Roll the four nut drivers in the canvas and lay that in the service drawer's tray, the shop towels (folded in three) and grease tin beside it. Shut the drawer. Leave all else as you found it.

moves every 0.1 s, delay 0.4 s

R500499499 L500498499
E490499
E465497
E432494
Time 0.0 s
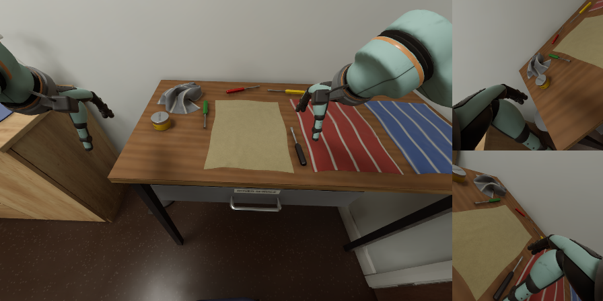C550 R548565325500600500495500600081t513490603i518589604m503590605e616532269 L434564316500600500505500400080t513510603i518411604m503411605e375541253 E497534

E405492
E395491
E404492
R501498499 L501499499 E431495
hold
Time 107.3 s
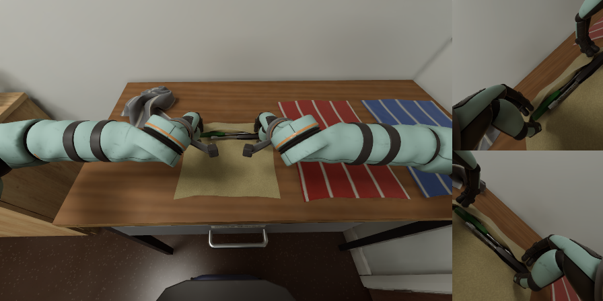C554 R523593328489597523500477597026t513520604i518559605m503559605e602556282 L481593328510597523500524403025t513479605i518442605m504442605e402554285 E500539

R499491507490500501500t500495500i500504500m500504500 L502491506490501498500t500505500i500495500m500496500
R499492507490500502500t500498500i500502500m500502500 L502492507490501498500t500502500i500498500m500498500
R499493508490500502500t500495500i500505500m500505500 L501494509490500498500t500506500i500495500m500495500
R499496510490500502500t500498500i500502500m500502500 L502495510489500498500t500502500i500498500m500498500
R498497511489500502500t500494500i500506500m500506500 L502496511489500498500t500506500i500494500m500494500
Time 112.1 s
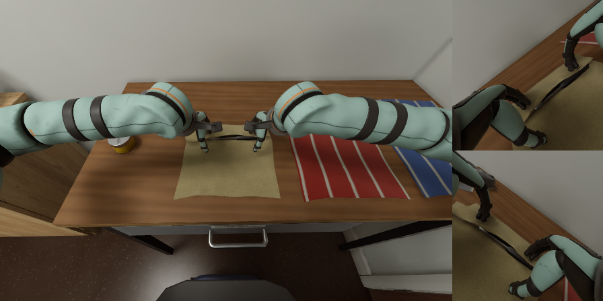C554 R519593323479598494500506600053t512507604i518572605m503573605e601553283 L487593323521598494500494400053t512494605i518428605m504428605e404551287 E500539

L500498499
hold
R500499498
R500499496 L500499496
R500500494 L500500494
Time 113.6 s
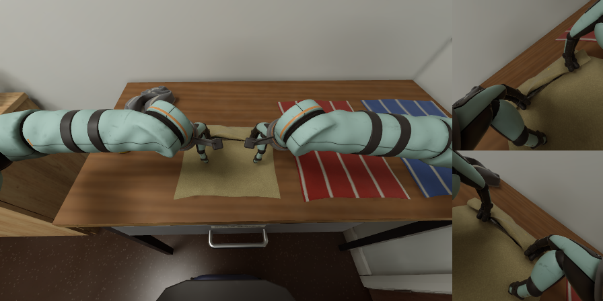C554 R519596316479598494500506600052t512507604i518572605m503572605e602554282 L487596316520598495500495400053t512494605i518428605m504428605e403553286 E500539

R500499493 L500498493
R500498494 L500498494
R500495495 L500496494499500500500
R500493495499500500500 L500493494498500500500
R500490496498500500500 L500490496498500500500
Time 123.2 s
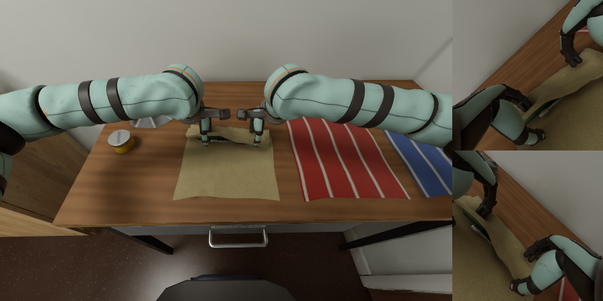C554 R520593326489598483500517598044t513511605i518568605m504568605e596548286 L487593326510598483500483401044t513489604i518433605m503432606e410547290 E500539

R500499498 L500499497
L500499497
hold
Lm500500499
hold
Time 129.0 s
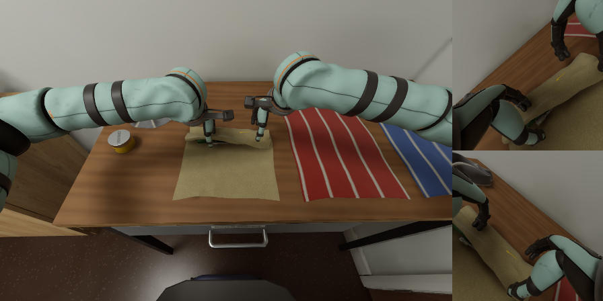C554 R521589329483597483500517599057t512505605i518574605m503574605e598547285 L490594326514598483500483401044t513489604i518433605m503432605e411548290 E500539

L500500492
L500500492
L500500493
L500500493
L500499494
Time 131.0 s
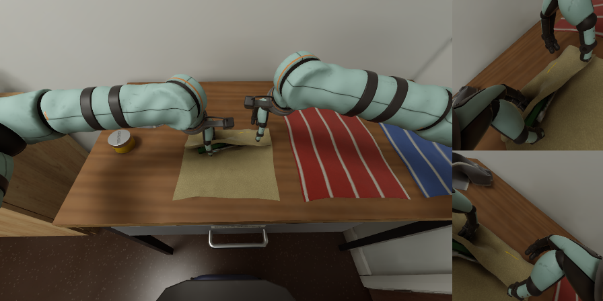C554 R521589329483597483500517599057t512505605i518574605m503574605e598547285 L490596320514596475500474403040t513486604i518434605m504433605e411548290 E500539

L499498502496500500500t500497500i500505500m500504500
L500498502496500500500t500497500m500504500
L500499503495500500500t500499500i500501500m500501500
L500499503496500501500t500495499i500503499m500502499
L500498502497500501500t500497500i500504500m500504500
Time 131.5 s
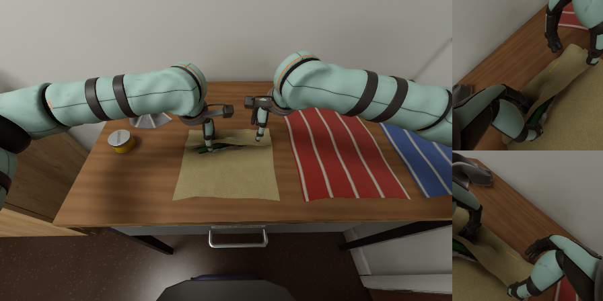C554 R521589329483597483500517599057t512505605i518574605m503574605e598547285 L490595322514593465500464407029t513481604i518440605m504439605e412547291 E500539

L500499501497500500500
L500499500498501500500t500498501i500503501m500503501
Lt500497500i500504500m500504500
L500498499500500501500i500505500m500505500
L500497499t499496500i500505500m500505500
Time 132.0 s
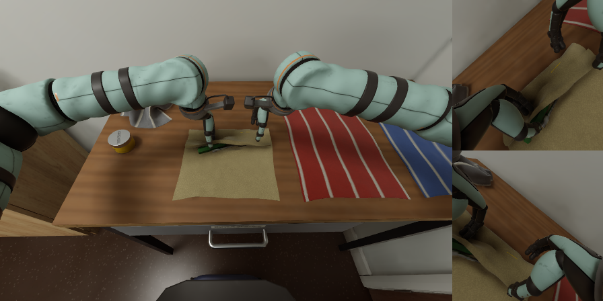C554 R521589329483597483500517599057t512505605i518574605m503574605e598547285 L490595323513589457500457410020t513477604i518446605m504444605e414547292 E500539

L500497500500500501500i500505500m500505500
Lt500497500i500506500m500505500
Lt500496500i500506500m500505500
L499497499t500496500i500506499m500505500
Lt500496500i500506499m500505500
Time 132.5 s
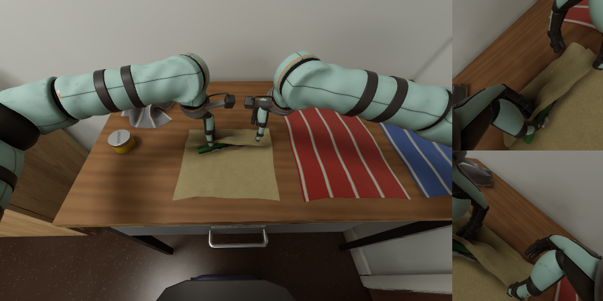C554 R521589329483597483500517599057t512505605i518574605m503574605e598547285 L490595324511589457500456410010t513473604i518451606m504450605e415546292 E500539

L500498499t500496500i500505498m500505500
Lt500495500i500504499m500505500
Lt500494500m500505500
Lt500493500
Lt500492498m500504498
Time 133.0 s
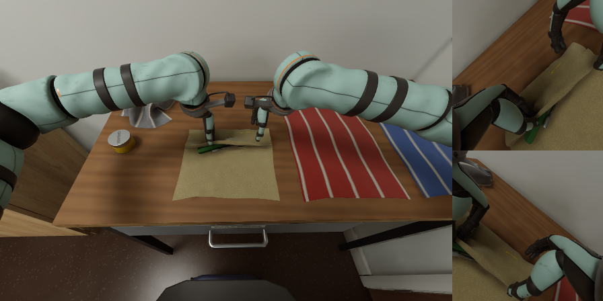C554 R521589329483597483500517599057t512505605i518574605m503574605e598547285 L490594324511589457500456410000t513470605i518458605m504457606e415546292 E500539

Lt501486496i499508497m500506497
Lt501482493i498511495m501507496
hold
hold
hold
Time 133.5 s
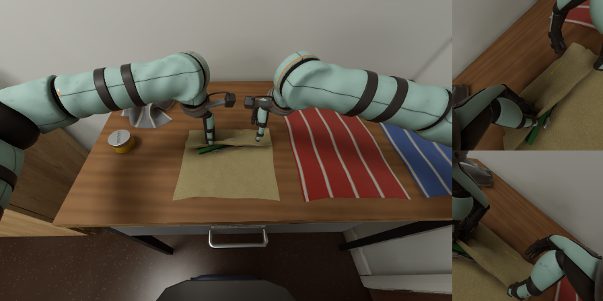C554 R521589329483597483500517599057t512505605i518574605m503574605e598547285 L490594324511590457500456410000t513468606i518458605m503460606e415546292 E500539

hold
L500498498502501500500
L500496497503501500500
L500495496504500500500
L499494496506500500500
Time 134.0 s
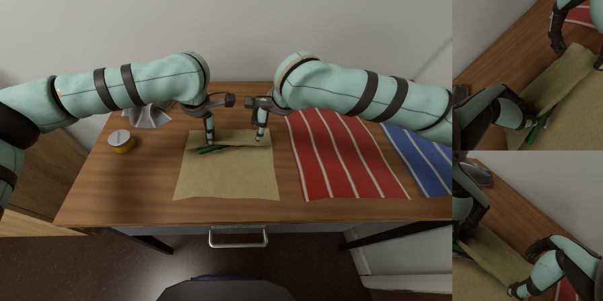C554 R521589329483597483500517599057t512505605i518574605m503574605e598547285 L490594324511589457500456410000t512468606i516458605m505461606e415546292 E500539

L499494496507500500500
L500495495508500500500
L500497494509500500500
L500498492510500500500
L500499490511500500500
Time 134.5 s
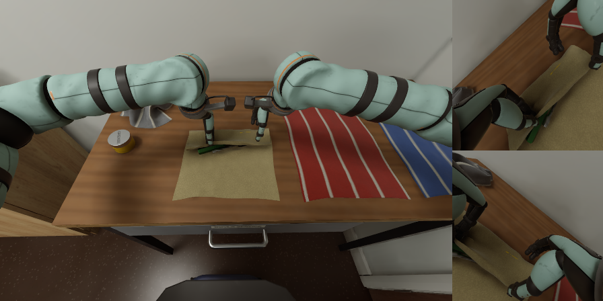C554 R521589329483597483500517599057t512505605i518574605m503574605e598547285 L490593323511594467500467406000t512468606i516458605m505461606e413545291 E500539

L500499489512500500500
L500499489513500500500
L500499490512500500500
L500499492509500500500
L500499494506500500500
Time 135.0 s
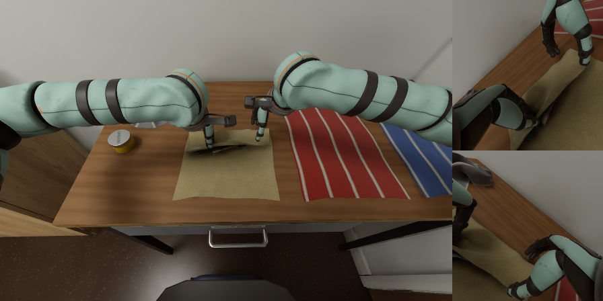C554 R521589329483597483500517599057t512505605i518574605m503574605e598547285 L490593319511598485499485401000t513468606i516458605m505461606e411544290 E500539

L500498496
hold
hold
hold
R500499500 L500499500 B499500500
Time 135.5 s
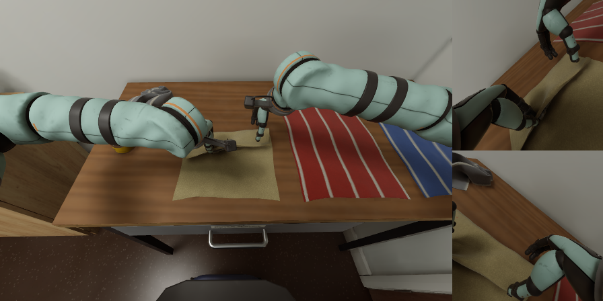C554 R521589329483597483500517599057t512505605i518574605m503574605e598547285 L490593317511599500499500400000t513468606i516458605m505461606e410545290 E500539

R500499502 L500499502 B497500500
R500498504 L500498503 B495500500
R500497505 L499498505 B494500500
R499498506 L499498507 B492500500
R499499509 L500499509 B490500500
R500498511 L500499510 B488500500
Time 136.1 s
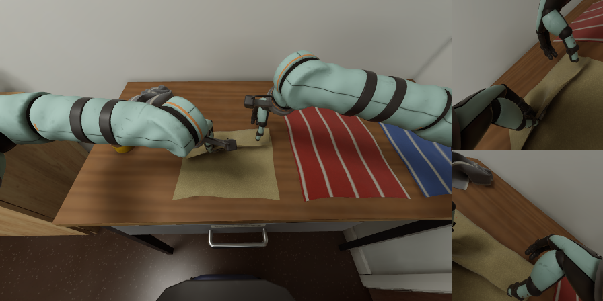C554 R521589330483597483500517599057t512505605i518574605m503574605e598547285 L490593317511599499499499400000t513468606i516458605m505461606e410545289 E500539

R500498511 L500498511 B487500500
R500498512 L500498512 B486500500
R500498513 L499498513 B485500500
R500498514 L499499514 B485500499
R499498514 L500498515 B484500499
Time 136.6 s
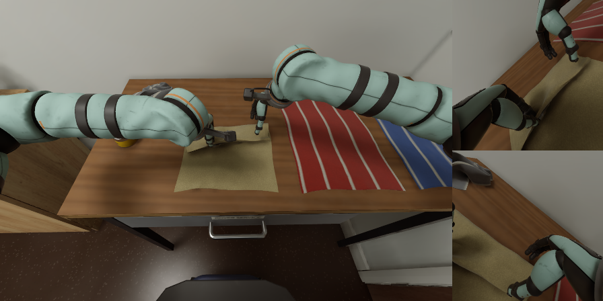C554 R521589336483597483500517599057t512505605i518574605m503574605e596548286 L490593323511599499499499400000t513468606i516458605m505461606e410546290 E500539

R500499515 L500498515 B484500500
R500499514 L500498514 B484500500
R499499513 L500499514 B485500500
R500498513500501500500 L500499513 B486500500
R500498513 L499498512 B486500500
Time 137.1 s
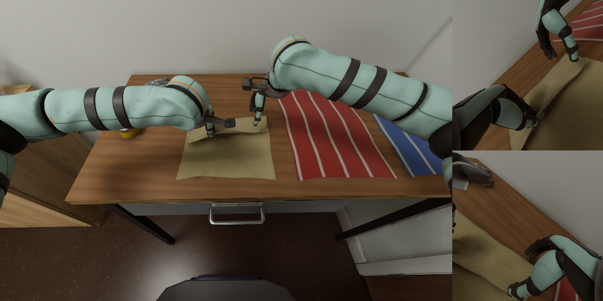C554 R521589345483597483500517598057t512505605i518574605m503574605e592549289 L490593332511599499499499400000t513468606i516458605m505461605e412547290 E500539

R500499511 L500498511 B487500500
R500498509 L500498510 B489500500
R500498508 L500498509 B490500500
R500499508 L500499507 B492500500
R500498505 L500498505 B494500500
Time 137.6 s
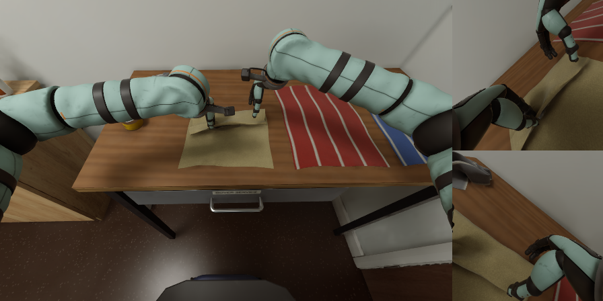C554 R521589353483597483500518598057t512505605i518574605m503574605e587550291 L490593340511599499499499400000t513468606i516458605m505461605e414549292 E500539

R500498503 L499498503 B495500500
R499498501 L500499501
hold
R500499500
hold
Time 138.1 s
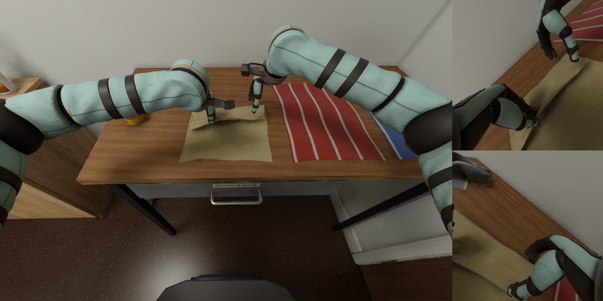C554 R521589356483597483501518598057t512505605i518574605m503574605e585550292 L490593344511599499499499400000t513468606i516458605m505461606e415549292 E500539

hold
hold
L500499497503500500500
L500499495506500500500
L500500492509500500500
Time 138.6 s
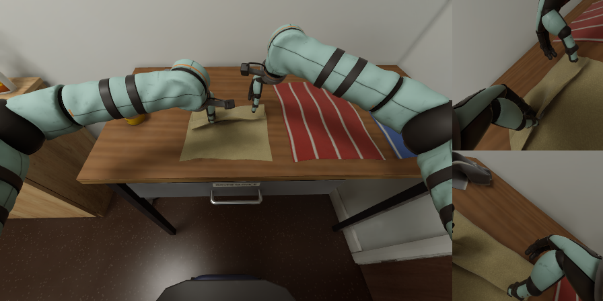C554 R521589357483597483501518598057t512505605i518574605m503574605e585550291 L490593344511599499499499400000t513468606i516458605m505461605e415549291 E500539

L501501490512499500500
L501501491513499500500
L501501491513500500500
L501502493512500500500
L501503495511500500500
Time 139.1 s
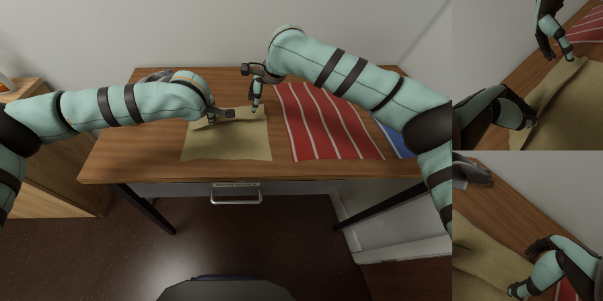C554 R521589357483597483501517598057t512505605i518574605m503574605e585550291 L490593341511599513500513401000t513468606i516458605m505461605e413551291 E500539

L502505495510500500500
L502505495509500500500
L502504496507500500500
L502502497506500500500
L501501499505500501500
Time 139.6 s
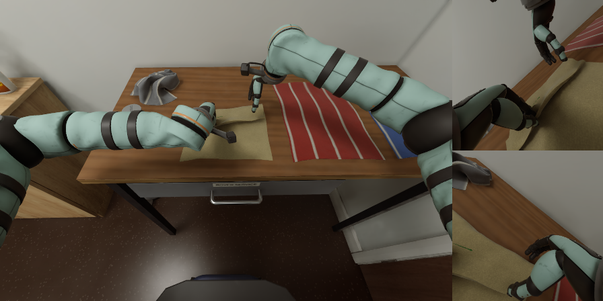C554 R521589357483597483501517598057t512505605i518574605m503574605e585550291 L491595339511593534500534406000t513468606i516458605m505462605e412557290 E500539

L500500501
L500499503502500500500
L500499504502500500500
L500499505502500500500e501498501
L499499506502500500500e501497501
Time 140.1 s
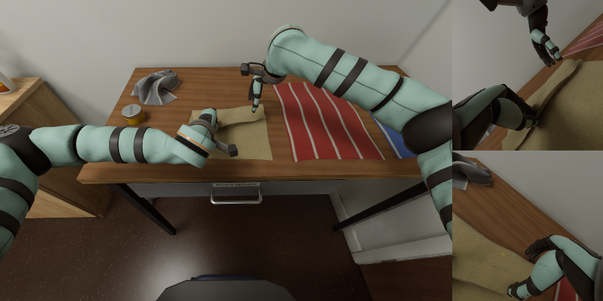C554 R521589357483597483501517598057t512505605i518574605m503574605e585550292 L491597339510590543500543410000t513468606i516458605m505462605e413561289 E500539

L499500506
L500500505501500500500
L500500503
L500500502
hold
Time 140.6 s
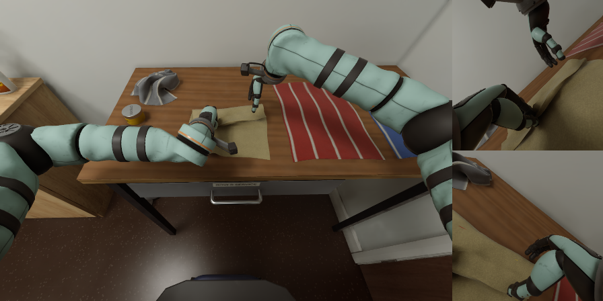C554 R521589357483597483501517598057t512505605i518574605m503574605e585550292 L491597343510588546500546411000t513468606i516458605m505462605e413560290 E500539

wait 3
L499499498
L499499496501500500500t501487495i501507497m499502498
L500499495t500492497i501502499m499498499
L500499495t500502499i501492501m499489501
L500498495t500498499i500497500m500494500
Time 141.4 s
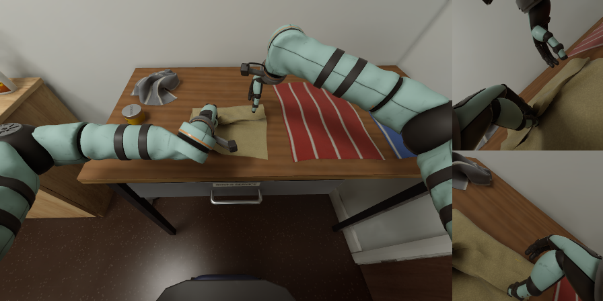C554 R521589357483597483501517598057t512505605i518574605m503574605e585550292 L491597344510588546500547412000t513468606i516458605m505462605e413560290 E500539

L499497496501500500500t500504499i500492499m500489500
L499496497t500502500i500498500m500497500
L499495498499500499500t500507500i500493500m500493500
L499494500498500499500t500504500i500497500m500498500
L499492501496500500500t500506500i500494500m500495500
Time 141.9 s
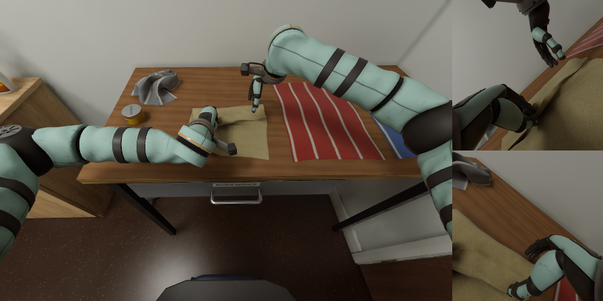C554 R521589357483597483501517598057t512505605i518574605m503574605e585550292 L491597342510587548500548412002t513468604i518454605m504453605e413561289 E500539

L499490501495500500500t500502500i500498500m500498500
L499490501494500499500t500506500i500495500m500494500
L499491502494501499500t500503500i500498500m500498500e499488502
L499493503493501499500t500507500i500494500m500494500e500487502
L498495505492500499500t500502500i500497500m500498500
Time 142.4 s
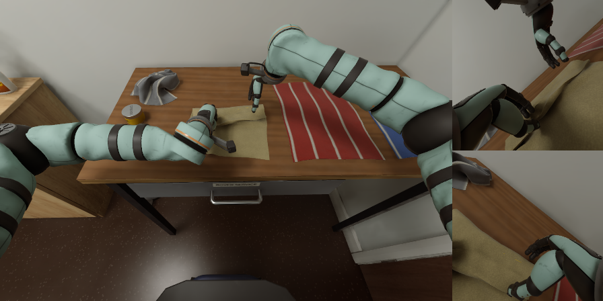C554 R521589357483597483501517598057t512505605i518574605m503574605e585550292 L491595342511589544500544410015t513474604i518447605m503447605e412558289 E500539

L498495507491500500500t500507500i500493500m500493500
L499495509489500500500t500502500i500498500m500498500
L499494511488500499500t500507500i500493500m500493500
L498495511488500499500t500502500i500498500m500498500
L498496511489500500500t500507500i500493500m500493500
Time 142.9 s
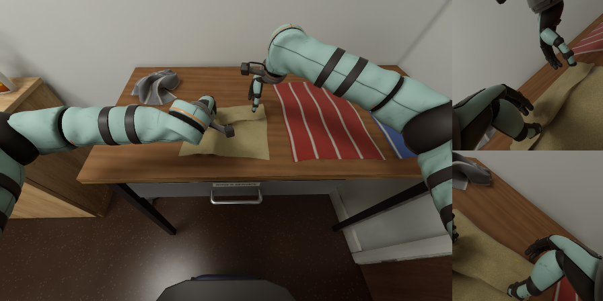C554 R521589357483597483501517598057t512505605i518574605m503574605e585550292 L490592345513595529500530404027t512481604i518440605m503441605e412552290 E500539

L499496511489500500500t500502500i500499500m500499500
L499496510490500499500t500507500i500494500m500494500
L499497508492500499500t500502500i500499500m500499500
L499497506495500500500t500507500i500493500m500493500
L499497503497500500500
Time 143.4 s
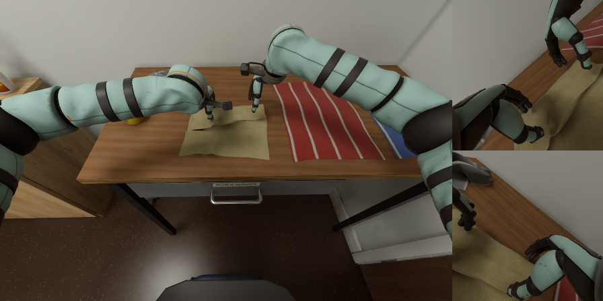C554 R521589357483597483501517598057t512505605i518574605m503574605e585550291 L489590350513599509500510400040t512487604i518434605m503434605e415548292 E500539

L499498501498500500500
hold
hold
hold
R499499499501500500500m500501500 Lt501502500i500499500m500499500
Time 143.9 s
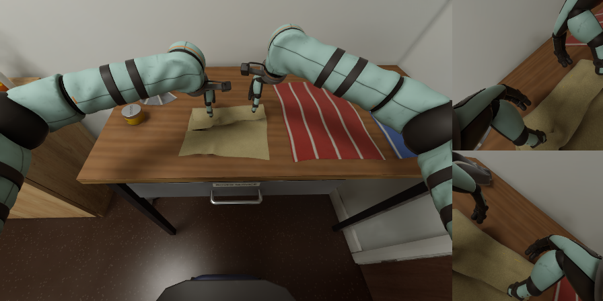C554 R521589357483597483501517598057t512505605i518574605m503574605e585550291 L489590353514599497500497400054t512494604i518427605m503427605e418547293 E500539

R499500499t500498500i500502500m500502500 L499500498i500498500m500498500
R498501499502500499500 L497501498t500504500i500497500m500497500
R498502499504499498500t500498500i500502500m500502500 L496502498499500500500t500502500
R497503499505499498500 L496502498t500504500i500496500m500496500
R497503500504500499500t500498500i500501500m500502500 L496503499499500500500i500498500
R498503500503500499500i500501500m500501500 L497503499t500503500i500497500m500497500
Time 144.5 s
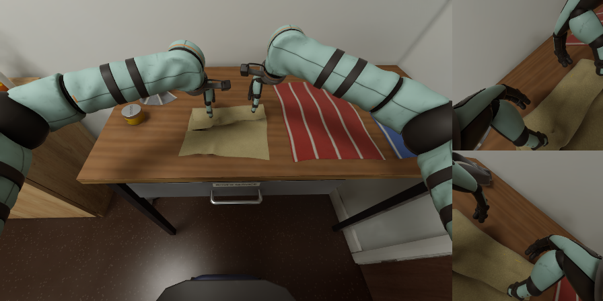C554 R521589357483597484501516599059t512504605i518575605m503575605e585550291 L488590353514599497500497400058t513496604i518425605m503425605e417547292 E500539

R499504499503500499500 L498503498t500502500
R500504498503500500500 L499503498
R500504499 L500503499
R500505499502500500500 L500504499
R500506498502500500500 L500504499
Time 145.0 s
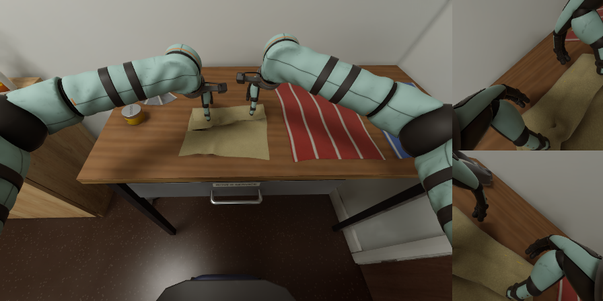C554 R519592357486599492500509600063t512501605i518577605m503577605e585552291 L487593353514599495500495400068t513501604i518420605m503420605e416548292 E500539

R500505498502500500500 L500504499501500500500t500499500
R500504499t500501500 L500503499
R501502499501500500500 L500502499i500501500m500501500
R500501499i500499500m500499500 L500501499t500498500i500502500m500502500
R500500499t500502500i500497500 L500500499t500496500
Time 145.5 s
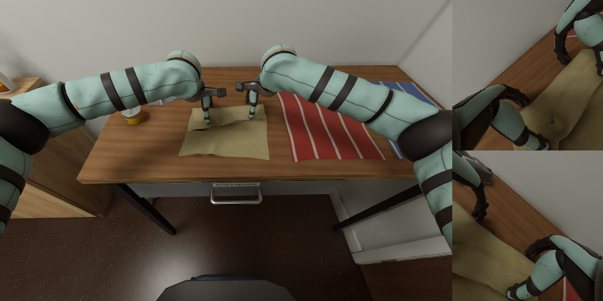C554 R519595357486599495500505600063t512501605i518577605m503577605e586555291 L487595353514599496500496400069t513502604i518420605m503420605e416550292 E500539

Rt501506500i500494500m500497500 Lt500498500m500502500
Rt501506500 L500499500t500499500m500501500
Rt500506500i500495500m500496500 L500498501t500494500i500504500m500503500
R500499500t500506500i500495500m500496500 Lt500495500i500505500m500505500
Rt500505500i500495500m500495500 L500498500i500507500m500505500
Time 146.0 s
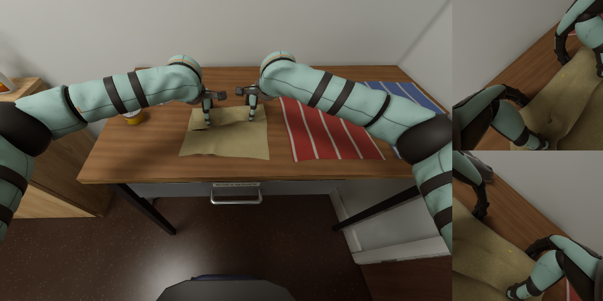C554 R519597357486599496500504600061t512503605i518575605m503576605e586556290 L487597353514599496500496400064t513498605i518422605m503422605e416551292 E500539

Rt500505500i500495500m500495500 L500499501t500496500m500505500
R500498499t500505500i500495500m500495500 L500499501499500500500t500496500i500505500m500505500
Ri500496500 Lt500496500i500505500m500505500
R500498499499500500500t500506499i500496500m500496500 L500498500t500496500i500505500m500505500
Lt499500500i500501500m500502500
